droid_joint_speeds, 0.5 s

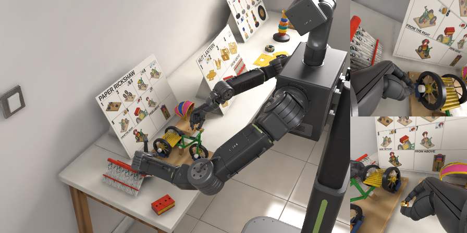R joints 38 40 -68 102 47 -37 76, 476 -23 842, -19 71 -68, 97 4 -23, 4, tips 13 29 104, 13 52 105, 5 38 54, -8 36 48, -18 35 44. L joints 38 44 -52 67 110 -50 27, 549 199 833, -25 -88 -40, -85 -1 53, 0, tips 9 -37 103, 17 -42 105, 5 -37 57, -8 -35 51, -18 -33 46. Torso joints 761. Base. Camera -133 1268 1984, 39 -70 -60, -88 -48 0

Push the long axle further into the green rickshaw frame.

[0.09, -0.32, -0.04, -0.66, 0.83, 0.48, -0.40, 1.00, 0.000, 0.000, 0.000, 0.000, 0.000, 0.000, 0.000, 0.000, 0.000, 0.000, 0.000, 0.000, 0.000, 0.000, 0.000, 0.00, 0.00, 0.00, 0.00, 0.00, 0.00, 0.00, 1.00, 0.000, 0.000, 0.000, 0.000, 0.000, 0.000, 0.000, 0.000, 0.000, 0.000, 0.000, 0.000, 0.000, 0.000, 0.000, 0.000, 0.000, 0.000, 0.000]
